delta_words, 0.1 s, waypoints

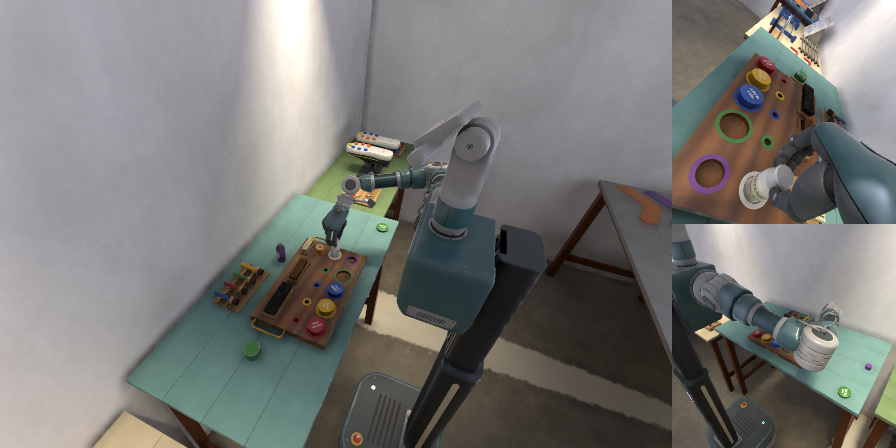R 29 848 905, -3 100 -3, -54 -4 -84, 21, tips 14 29 124, 24 65 125, 6 66 125, -10 43 56, -22 42 51. Base. Camera 1754, 2 64 76, 100 -3 0

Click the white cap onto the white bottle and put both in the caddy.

R down 1 open 8t500496500i500504500m500504500r500500500l501499501 B499500500
